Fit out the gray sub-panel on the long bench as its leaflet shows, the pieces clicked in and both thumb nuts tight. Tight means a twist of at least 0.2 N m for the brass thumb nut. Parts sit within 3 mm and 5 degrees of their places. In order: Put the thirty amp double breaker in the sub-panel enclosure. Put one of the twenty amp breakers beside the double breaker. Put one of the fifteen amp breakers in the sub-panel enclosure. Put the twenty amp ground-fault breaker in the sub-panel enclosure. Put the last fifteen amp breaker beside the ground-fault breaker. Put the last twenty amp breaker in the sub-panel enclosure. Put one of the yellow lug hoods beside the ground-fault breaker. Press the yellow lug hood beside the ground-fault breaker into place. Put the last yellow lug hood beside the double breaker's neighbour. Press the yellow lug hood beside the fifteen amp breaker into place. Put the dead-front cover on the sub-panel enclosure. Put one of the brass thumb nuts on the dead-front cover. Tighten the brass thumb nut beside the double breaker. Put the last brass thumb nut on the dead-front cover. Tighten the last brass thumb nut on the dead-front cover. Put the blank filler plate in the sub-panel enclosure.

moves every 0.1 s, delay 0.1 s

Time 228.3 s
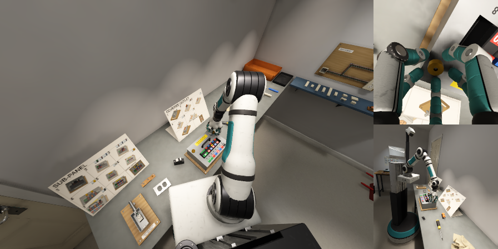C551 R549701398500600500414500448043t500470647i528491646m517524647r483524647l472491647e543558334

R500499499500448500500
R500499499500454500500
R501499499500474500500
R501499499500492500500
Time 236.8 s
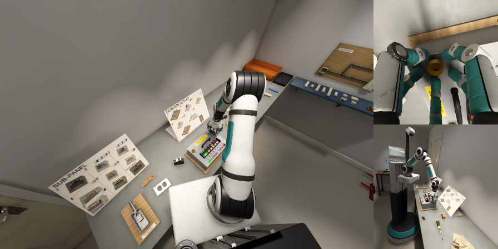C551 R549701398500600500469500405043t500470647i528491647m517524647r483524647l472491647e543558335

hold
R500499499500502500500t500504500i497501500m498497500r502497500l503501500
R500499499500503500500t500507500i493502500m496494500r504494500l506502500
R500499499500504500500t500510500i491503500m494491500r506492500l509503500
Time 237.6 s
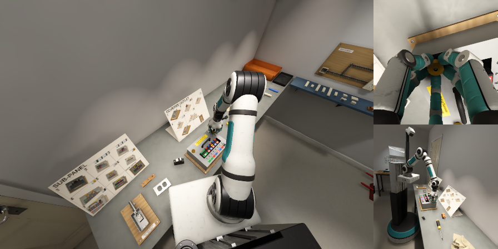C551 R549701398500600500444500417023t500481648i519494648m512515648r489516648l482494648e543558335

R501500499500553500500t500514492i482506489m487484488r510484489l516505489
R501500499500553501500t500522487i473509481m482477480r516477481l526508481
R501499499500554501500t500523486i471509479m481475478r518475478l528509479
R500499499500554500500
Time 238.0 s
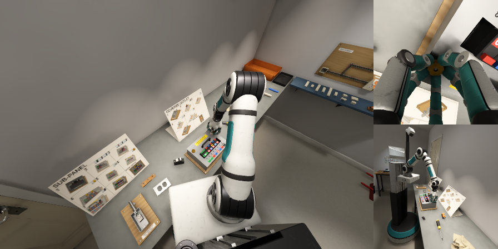C551 R549702398499600501402500481019t500482646i517495646m510514647r490514647l483494646e543559335

R500499499499553500500i472508480r517475480l527509481
R500499499500553500500m482475479r516475480
R500499499500554500500
R500499499500554500500
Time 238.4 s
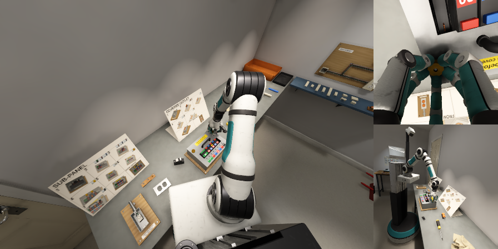C551 R549702398500600500417500556019t500482646i517495646m510514647r491515647l484494646e543559335

R500499499500553501500
R500499499500553501500
R500499499500554500500
R500499499500554500500
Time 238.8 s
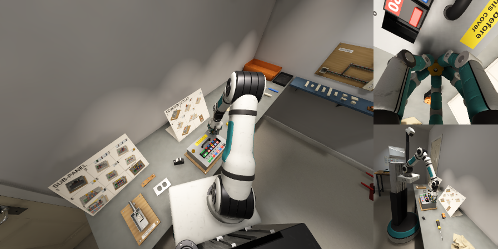C551 R549702398499600500482500598019t500482646i517495646m510514647r491515646l484494646e543559335

R500499499500553500500
R500499499500553500500
R500499499500554500500i471507480r515475480l527510481
R500499499500554501500
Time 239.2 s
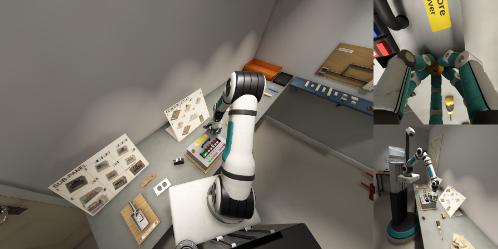C551 R549702398500600500557500582019t500482646i517495646m510514647r491515647l484494646e543559335

R500499499500553501500
R500499499500553500500
R500499499500554500500
R500499499500554500500
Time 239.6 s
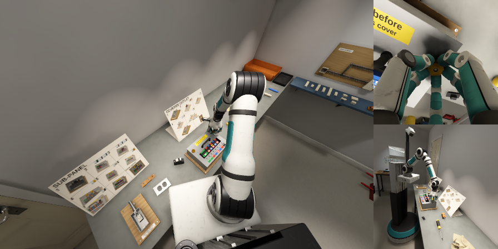C551 R549702398500600500599500517019t500482646i517495646m510514647r490515647l484494646e543559335

R500499499500553500500
R500499499500553500500
R500499499500554500500
R500499499500554500500
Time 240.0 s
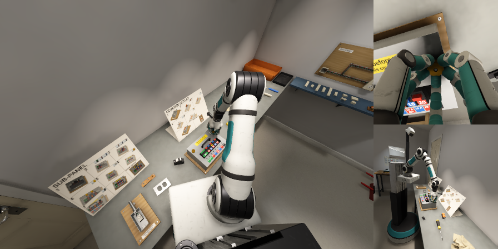C551 R549702398500600500581500442019t500482646i517495646m510514647r490514647l484494646e543559335

R500499499500553500500
R500499499500553500500
R500499499500540500500
R500499499500519500500
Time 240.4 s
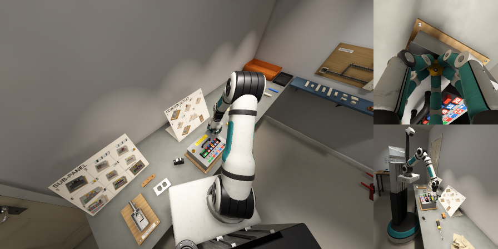C551 R549702398500600500518500402019t500482646i517495646m510514647r490514647l484494646e543559335

hold
Ri471506480r516475479l526511481
Rt500521488i472506481m483476481r515476481l525510482
R500499499500499500500t500510495i486503492m491488492r508487492l513505493
R500499499500497500500t500500499i500501500m500499500r500499500l501500500
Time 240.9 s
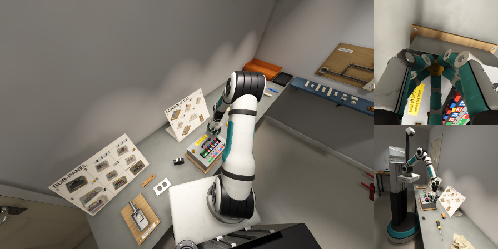C551 R549702398500600500510500400019t500482647i517495646m511514647r490514647l483494646e543559335

R500499499500496500500t500499500i501500500m500501500r500501500l499500500
R500499499500496500500
R500500499500496500500t500500499i500500499m500500499r500500499l500500499
R500500499500495500500t500499499i500499499m501500499r499501499l499500499
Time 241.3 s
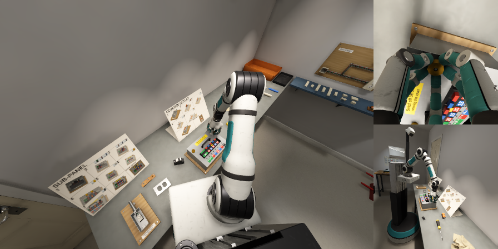C551 R549702398500600500516500401023t500480647i520495647m511516647r489516647l482493647e543559335

R500499499500483500500t500495499i504498499m504504499r497505499l495499499
R500499499501464500500t500491500i508496500m506508499r494508500l490498500
R501499500501452500500i509496500m506508500
R501499499500449500500i506498501m503505501l495498501
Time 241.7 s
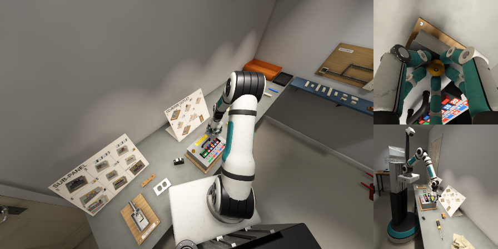C551 R549702398500600501557500418039t500472646i526492646m516522646r484522646l474492646e543559335

R501499499500448500500i502499500
R500499499500448500500
R500499499500448500500
R500499499500448500500
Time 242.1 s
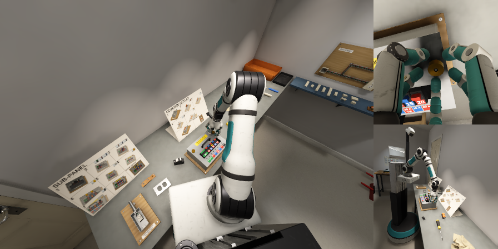C551 R549702398500600500598500481043t500471646i528491646m517524647r483524647l472491647e543559335

R500500499500448500500
R501500499500447500500
R501499499500447500500
R500499499500448500500
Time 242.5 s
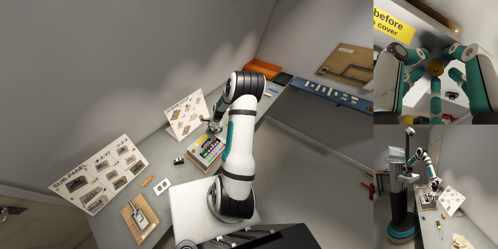C551 R549702398500600500583500555043t500471646i528491646m517524647r483524647l472491647e543559335

R500499499500448500500
R500499499500448500500
R501499499500448500500
R501499499500448500500
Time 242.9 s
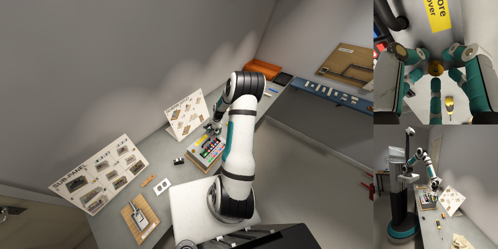C551 R549702398500600500521500598043t500471646i528491646m517524647r483524647l472491647e543559335

R500499499500448500500
R500499499500448500500
R500499499500448500500
R500499499501448500500
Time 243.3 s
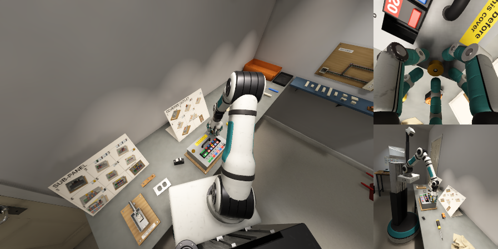C551 R549702398500600500447500585043t500471646i528491646m517524647r483524647l472491647e543559335

R500499499501448500500
R501499499500447500500
R501499499500447500500
R500500499500448500500
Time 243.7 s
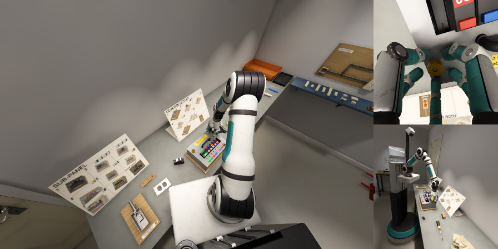C551 R549702398500600500403499523043t500471646i528491646m517524647r483524647l472491647e543559335

R500500499500448500500
R500499499500448500500
R501499499501448500500
R501499499501448500500
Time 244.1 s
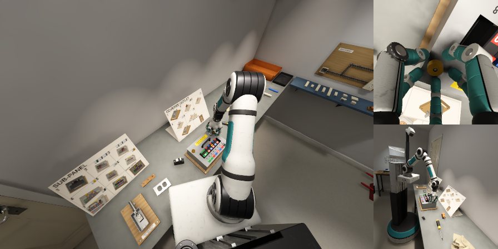C551 R549702398499600500414500449043t500471646i528491646m517524647r483524647l472491647e543559335

R500499499500448500500
R500499500500448500500
R500499499501463500500
R501499499501484500500
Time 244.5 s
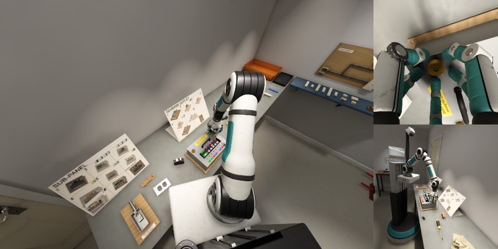C551 R549702398499600500466500406043t500471646i528491646m517524647r483524647l472491647e543559335

hold
hold
R500499499500502500500m499499499r501499500l501501500
R500499499500503500500t500504500i497501500m497496499r503496500l504502500
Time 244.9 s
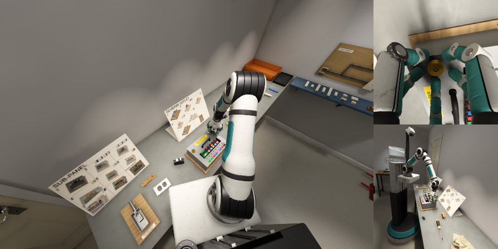C551 R549702398500600500468500405043t500471646i528491646m517524647r483524647l473491647e543559335

R500499499500504500500t500507500i493502500m495493500r505494500l507503500
R500500499500508500500t500510500i490503500m494491500r506492500l510503500
R500500499500525500500t500511500i489504500m493490500r506491500l511503500
R500499499500542500500t500506500i490504500m497495500r503495500l506502500
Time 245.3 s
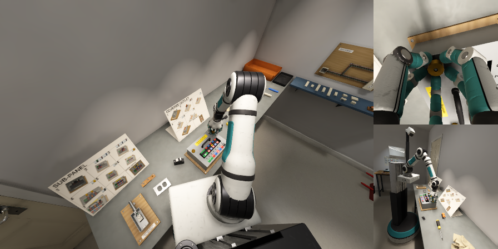C551 R549702398500600500451500413023t500480647i519493647m512516647r488516647l481494647e543559335

R500499499500551500500t500499500i498501500m499500500r504495500
R500500499500553500500t500508496i490503494m492490493r507490494l511503494
R500500499500554500500t500516491i480507486m485481486r513482486l522506486
R501500499500554500500t500523486i472510479m480475478r518475478l530509478
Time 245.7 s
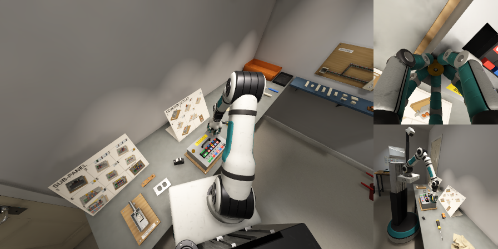C551 R549702398500600500404500471020t500481647i517493647m512514647r490514647l483495647e543559335

R501499499500554501500m481476479r517476479
R500498499500553501500l529508479
R500498499500553500500t500521487l529506479
R500498499499554500500i474511481m479478479
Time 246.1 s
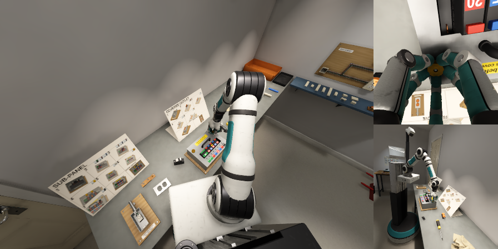C551 R549702398500600500412500548019t500482646i516493646m512512647r491514647l483496646e543559335

R500498499500554500500
R500498499500553500500i474512481m479479480l530504480
R500498499500553500500
R500499499500554501500
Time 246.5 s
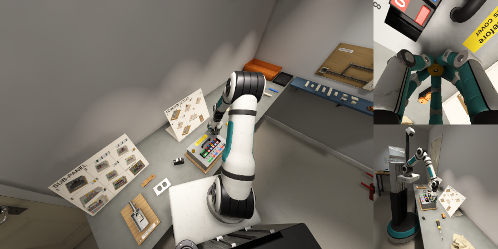C551 R549702398500600500472500596019t500482646i517494646m512513647r490514647l484495647e543559335

R500499499500554501500
R500498499500554500500
R500498499500553500500i473508481l528509480
R500498499500553500500i473506481m483476480r521479480l527511480
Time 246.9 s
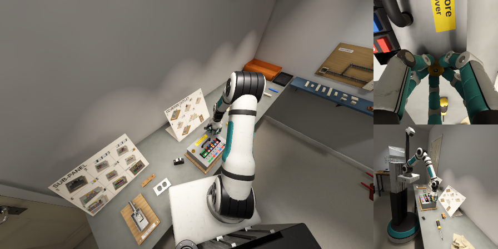C551 R549702398500600500549500587019t500482646i517497646m508515646r487512647l485492646e543559335

R500498499500554500500
R500498499500554500500i472504481m484475480r522480479l527512480
R500498499500553500500
R500499499500553501500
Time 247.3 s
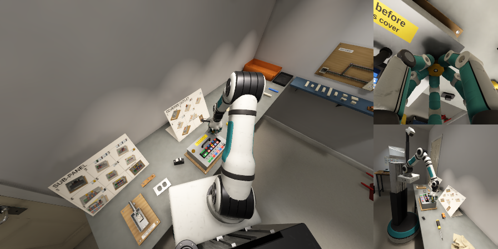C551 R549702397500600500596500527019t500482646i517496646m510514647r489513647l484494647e543559335

R500499499501554500500
R500498499500554500500
R500498499500553500500
R500499500500553500500
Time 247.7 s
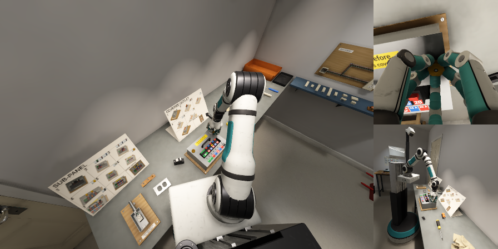C551 R549702397500600500587500450019t500482646i517495646m510514647r489513646l484494646e543559335

R500499499500554500500
R500498499500554500500i472505481m483476480r521479480l527511480
R500499499500553500500
R500499499500539500500
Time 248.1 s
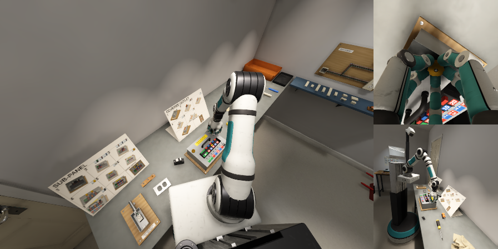C551 R549702398500600500526500403019t500482646i517494646m512513647r491514646l484496646e543559335

R501498499500519500500
Ri473509481m478479480r517477480l528505481
Ri474512481m476481480r514475480l529501481
Ri475513481m475481480l529499481
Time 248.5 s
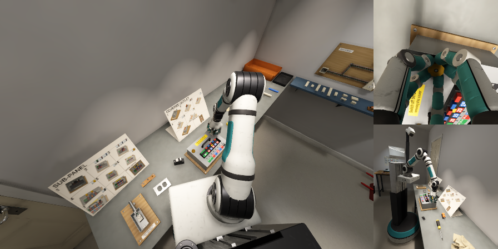C551 R549702397500600500509500400019t500483646i515490646m515511646r494516646l483499646e543559335

hold
hold
R501497499i475513481m476481479r514475480l530500480
hold
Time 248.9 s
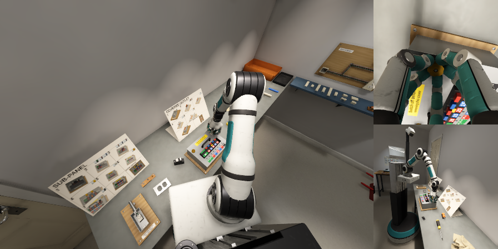C551 R549702397500600500509500400019t500482646i516492646m513512646r492515646l483497646e543559335

Ri475514481m476481480
hold
hold
R500497499500498500500t500515492i482508488m485484487r513482487l522503487
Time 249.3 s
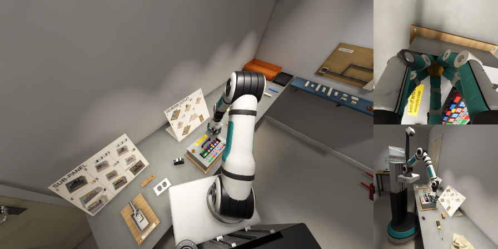C551 R549702397500600500509500400019t500482646i516495646m510514646r489514647l483494647e543559335

R500497499500497500500t500504498i494502497m496495497r505495497l507501497
R500498499501496500500t500499500i500498500m502499500r502501500l499502500
R500498499501496500500r502502500
R500498499500496500500t500500499i500498499m502499499l499501499
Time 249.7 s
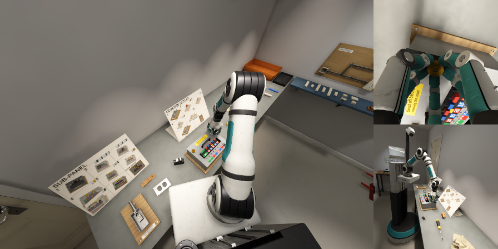C551 R549702398500600501515501401023t500480647i519495647m511516647r487515648l482493647e543559335

R501499499500493500500t500500499r501501499l499501499
R501499499500476500500t500497499i502498499m502502499r500503499l497500499
R500499499500457500500t500492500i506497500m505506500r497507499l492498500
R500499499500448500500t500490500i510496500m506508500r495509499l489497499
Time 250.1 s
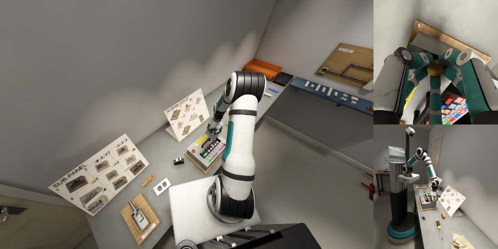C551 R549702398500600500548500412029t500477646i521493646m513517646r487518647l478493646e543559335

R500499499500447500500t500494500i507498501m504506500r495506500l493498500
R501499499500447500500t500498500r497503500l497499500
R500499499501446500500
R500500499501446500500
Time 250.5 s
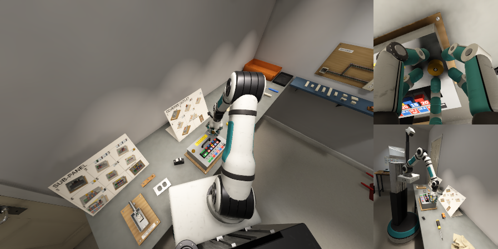C551 R549702398500600500596500472042t500471646i528490647m517523646r483524646l472491646e543559335

R500499499500447500500
R501499499500447500500
R501499499500446500500
R501499499500446500500
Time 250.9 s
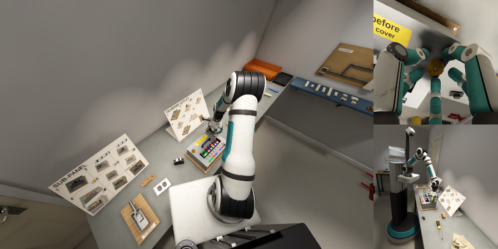C551 R550702398500600500587500549043t500471646i528490647m517523646r482524646l472491646e543559335

R500499499500447500500
R500500499500447500500
R500500499500447500500
R500499499501447500500
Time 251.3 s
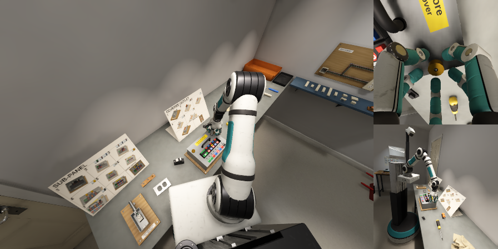C551 R549702398500600500527500596043t500471646i528491647m517523646r482524646l472491646e543559335

R500499499501446500500
R501499499500446500500
R501499499500447500500
R500499499500447500500
